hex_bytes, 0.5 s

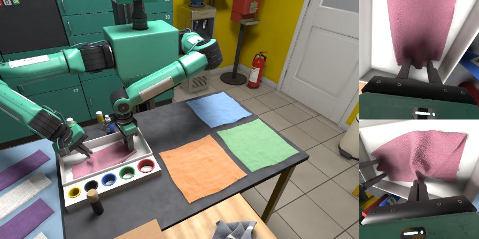R -351 631 602, 35 90 27, -72 44 -54, 3. L -207 647 666, -1 100 -1, -58 0 81, 40. Base. Camera 667, 1 61 79, 100 -1 0

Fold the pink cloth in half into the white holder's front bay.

800800800800800800FFF7F77CA8007F37F27FBB88800800800
